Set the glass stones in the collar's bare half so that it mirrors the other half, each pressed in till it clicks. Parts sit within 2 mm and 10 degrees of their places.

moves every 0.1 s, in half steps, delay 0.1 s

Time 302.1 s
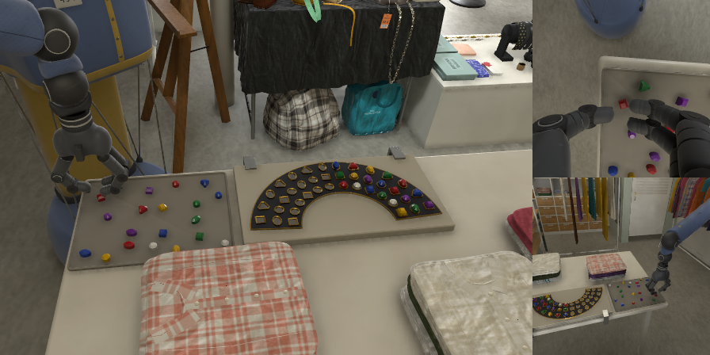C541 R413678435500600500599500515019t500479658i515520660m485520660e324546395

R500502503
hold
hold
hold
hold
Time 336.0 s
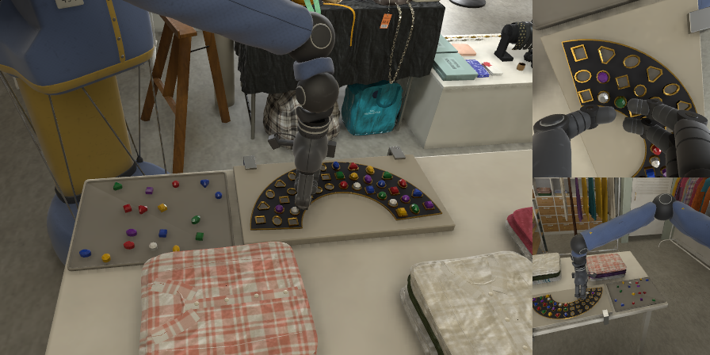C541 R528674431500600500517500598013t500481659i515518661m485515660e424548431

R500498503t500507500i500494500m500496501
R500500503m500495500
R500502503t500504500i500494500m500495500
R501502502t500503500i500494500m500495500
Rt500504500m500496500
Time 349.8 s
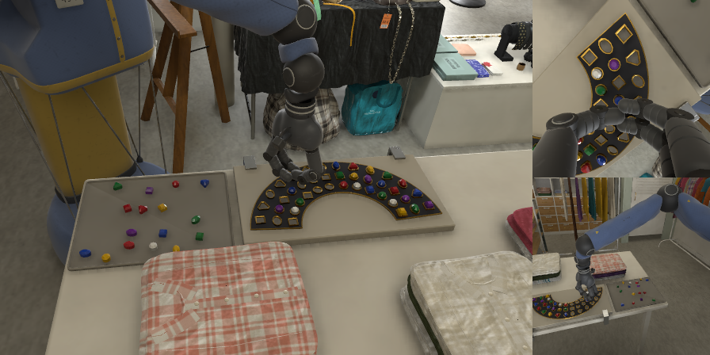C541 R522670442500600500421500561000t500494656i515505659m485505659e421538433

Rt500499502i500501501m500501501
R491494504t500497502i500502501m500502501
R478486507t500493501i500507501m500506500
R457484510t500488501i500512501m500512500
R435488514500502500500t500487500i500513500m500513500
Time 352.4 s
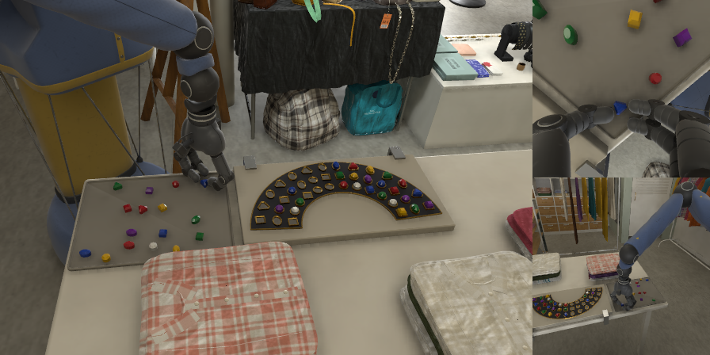C541 R471684452500600500423500564020t500478658i515520660m485520660e390537412

hold
Rt500505500i500495500m500495500
hold
Rt500505500m500495500
Rt500504500i500495500m500495500
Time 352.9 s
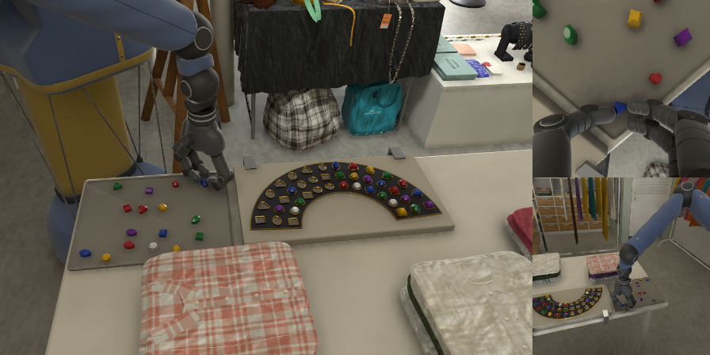C541 R471683452500600500423500564012t500482658i515516660m485516660e390537412

Rt500498500i500499500m500495500
Rt500498500i500500499m500495500
Rm500495500
Rt500501500i500499500m500498500
Rt500503499i500498500m500500499
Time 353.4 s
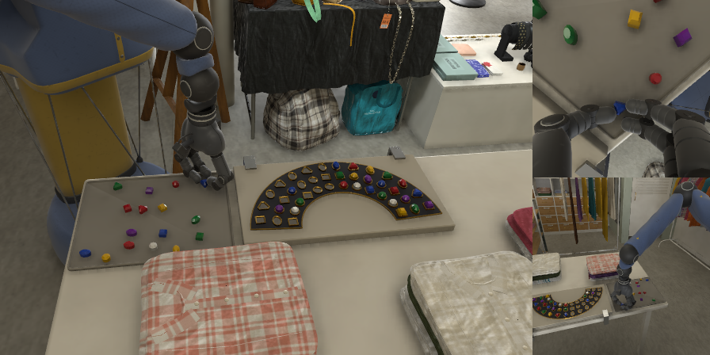C541 R471683452500600500423500564010t500481659i515516660m485510660e390537412

Rt500504500m500497500
Rt500501500i500499500m500499500
Rt500502499i500498499m500498500
Rt500503498i500497498m500499499
hold
R500494503t500504498i500496498m500498499
R500490503
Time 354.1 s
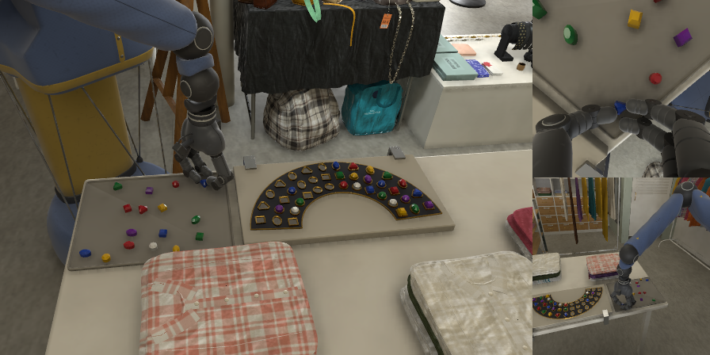C541 R471683452500600500423500564007t500483659i515516660m485507659e390537412

R501480502500494500500
R504470499500480500500
R515460494500468500500
R526456485500462500500
R539456475500462500500
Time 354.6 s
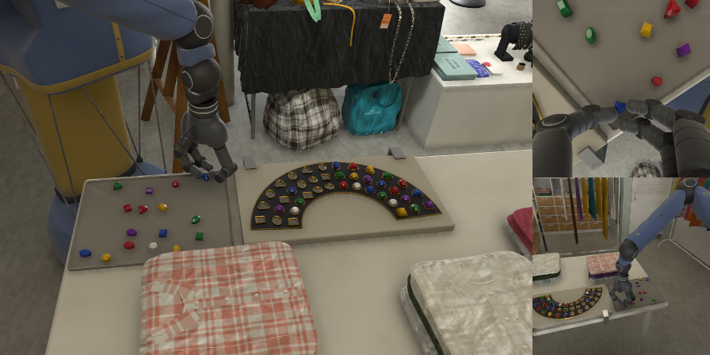C541 R474676450500600500412500547006t500483659i515516660m485506659e389531415

R550460467500462500500e512496509
R559468462500462500500e518512504
R563476460500462500500
R564484459500462500500
R564490459499462498500
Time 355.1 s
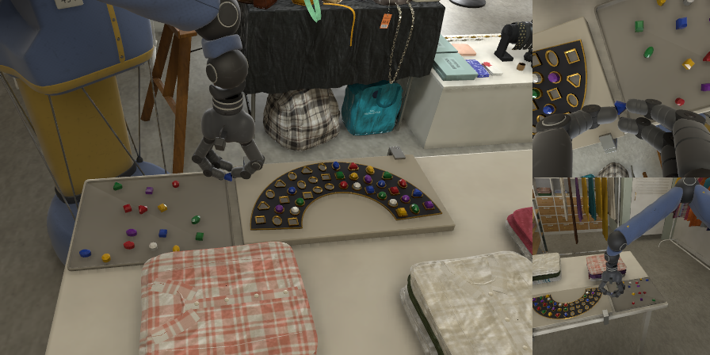C541 R489668440499600501401499515006t500483659i515516660m485506659e395531418

R563500460499460498500e539530505
R557508462499460498500e538540501
R547516469499462498500e538532507
R536518478499462498500e530534503
R522518489499466498500e520538493
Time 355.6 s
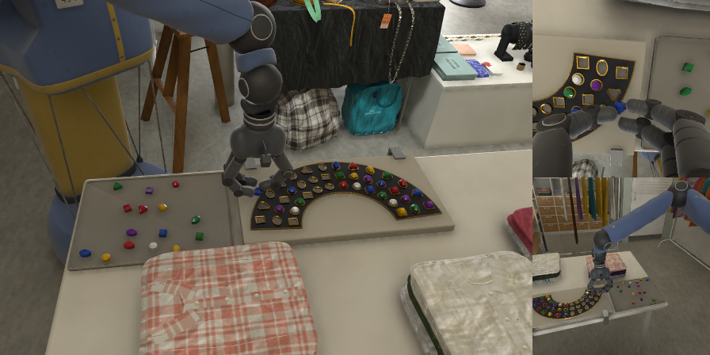C541 R503671431499600501402500479006t500483659i515516660m485506659e404537420

R511516494499474498500e512530493
R503510500499482498500
R501502502
hold
hold
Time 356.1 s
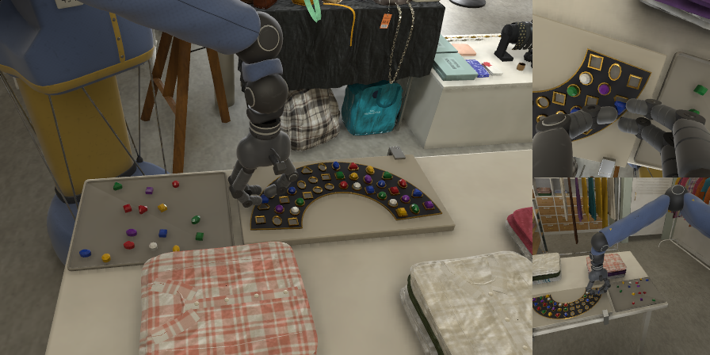C541 R504674430500600500406500466006t500483659i515516660m485506659e405540420

R500498503
R498502501500498500500
R500510500500494500500
R500514500
R500514500
R498510501
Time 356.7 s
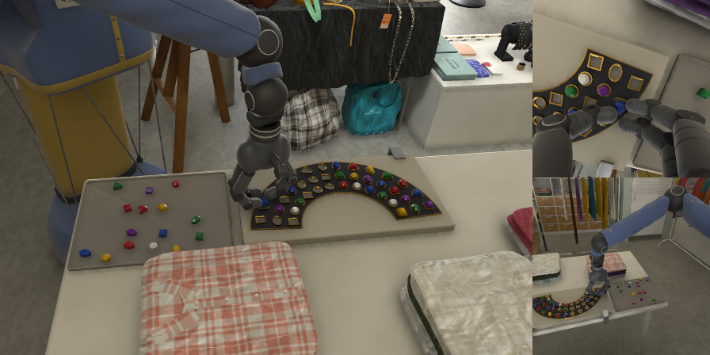C541 R504676430500600501407500463006t500483659i515516660m485506659e406542419

R500506503
R500502503
hold
hold
R500496503t500502499i500497499
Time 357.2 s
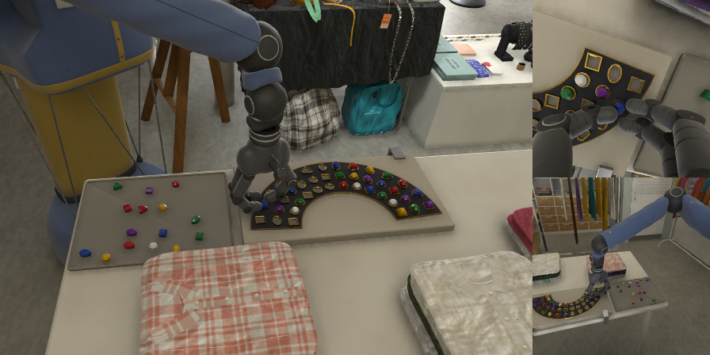C541 R504678429500600500407500463006t500483659i515516660m485506659e406542419

R500492503t500500501i500499500
R500484503t500498500i500502500m500502500
R499476506t500497500i500503500m500503500
R499480506t500496499i500505500m500507500
Rt500499500i500501500m500510501
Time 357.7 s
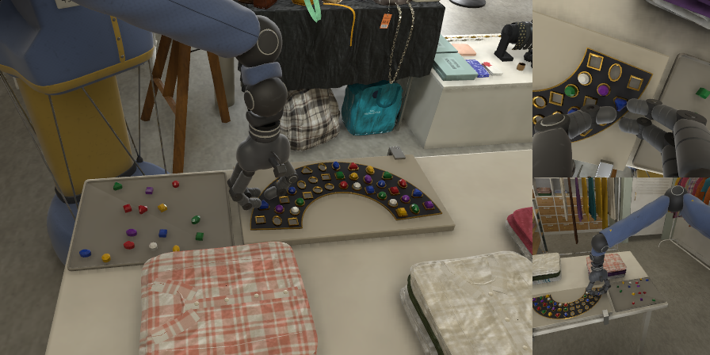C541 R504675430500600501407500463011t500480659i515519661m485509659e405540419

Rm500509501
Rt500501500
Rt500506500i500496500m500496501
Rt500507499i500495499m500495500
R501500502t500506500i500495500
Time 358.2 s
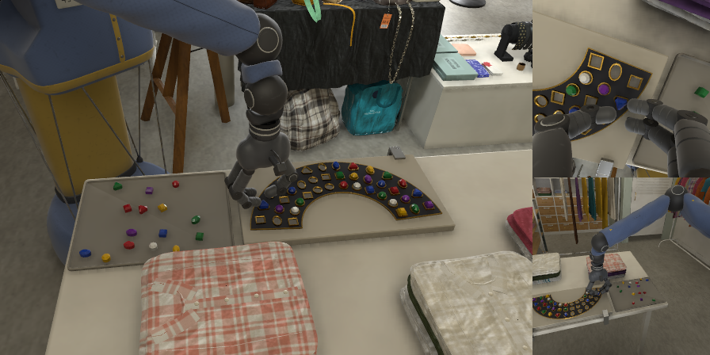C541 R504675430500600501407500463009t500484659i515516660m485514660e405540420

Rt500504500i500495500m500495500
R501502502t500503500i500495500m500495500
R500502503t500503500i500495500m500495500
R498502501t500504500i500495500
R498504501t500501499i500499499m500499499
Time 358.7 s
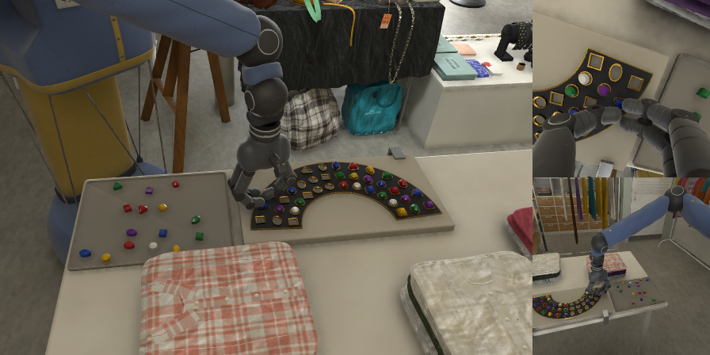C541 R504676430500600501407500463000t500490659i515509660m485507660e405541419

R501510502t500503497i500497498m500496498
R500518503t500506496i500495497m500494497
R500524503t500507497i500494498m500493497
R500530503
R497536502
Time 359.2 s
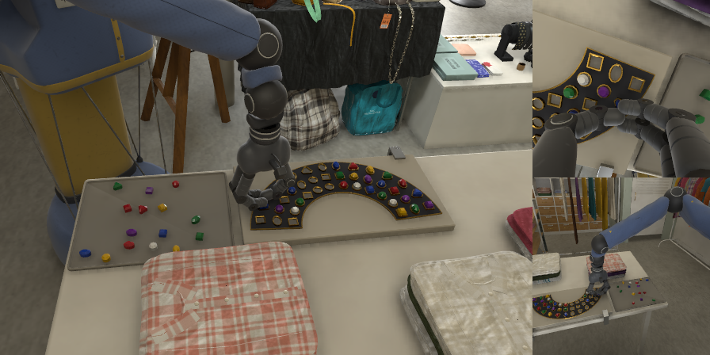C541 R505677430501600500407501463000t500494654i515504655m485504658e406543419

R497536502
R497532502
R497516502
R497496502
R497480502501498502500
R497466502
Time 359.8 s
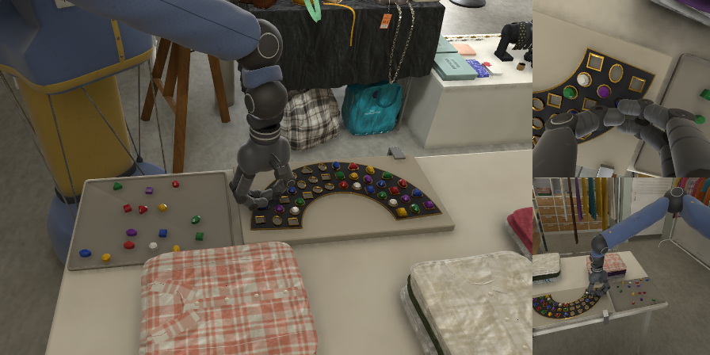C541 R505677429500600500407500463000t500494656i515505657m485504659e406542419

R494458505t500505498i500496499m500495497
R489462506t500504498
Ri500497499m500496498
R497494502t500503498m500497498
hold
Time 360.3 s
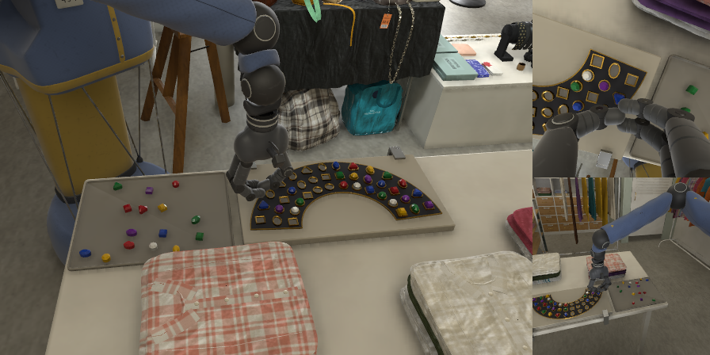C541 R503670430500600500407500462000t500494656i515505658m485505659e403538419

hold
Rt500501500i500499500m500498499
Rt500499501i500501501m500501500
hold
Rt500499501i500501501
R495496504
R480488507500498500500t500495501i500505501m500504500e489490498
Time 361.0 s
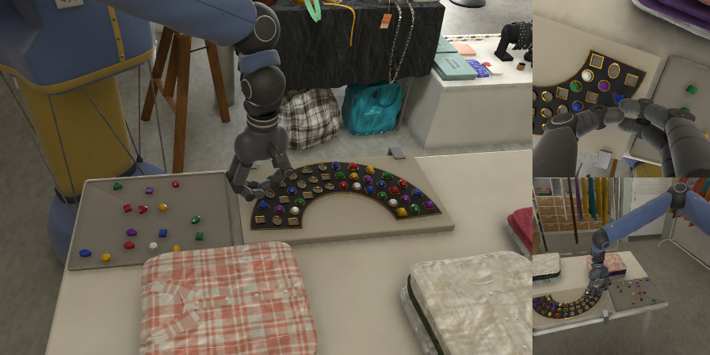C541 R503670430500600500407500462000t500493657i515506659m485506660e403538419

R463484511500496500500t500489502i500511501m500510501
R441486515500492500500t500487501i500514500m500513500
R422492519500490500500t500490500m500511500
R404496523500490500500i500506500
R394496525501490502500
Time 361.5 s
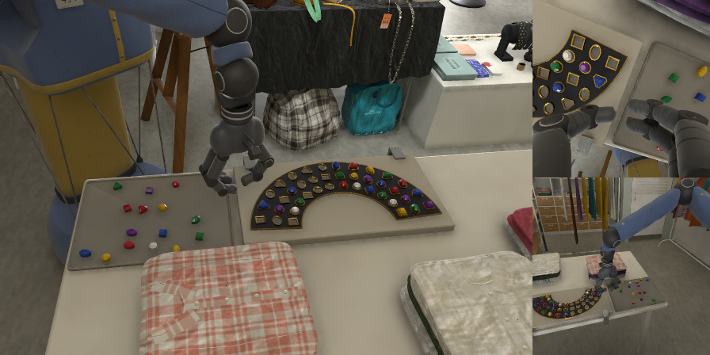C541 R486668433501600500410501456018t500479659i515520660m485519660e389532414

R388498527501488502500e421484472
R389498526501488502500
R389496526501490502500e414512462
R389498526500490503500e409530456
R388498525500490503500e411520465
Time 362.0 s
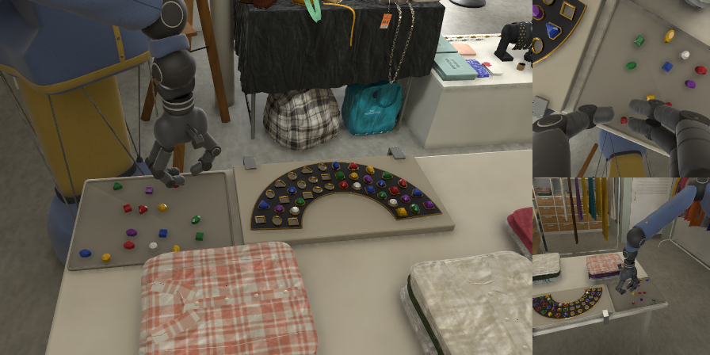C541 R457668439501600500415501448019t500478658i515520660m485520660e366532405

R389500526501488502500e415506477
R389500526501488502500e414502482
R392508527501490502500
R403520524500490503500e425546471
R417530520500490503500e437562467
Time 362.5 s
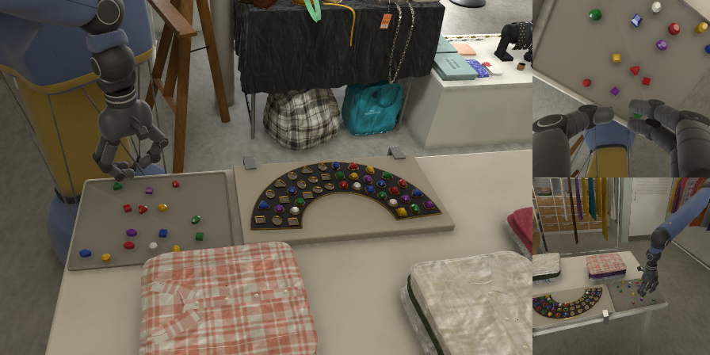C541 R429670445501600500420500440019t500478658i515520660m485520660e344535399

R439538516501490502500
R460536510501490502500
R479528509500492503500
R492518506498494501500
R498508504500496500500
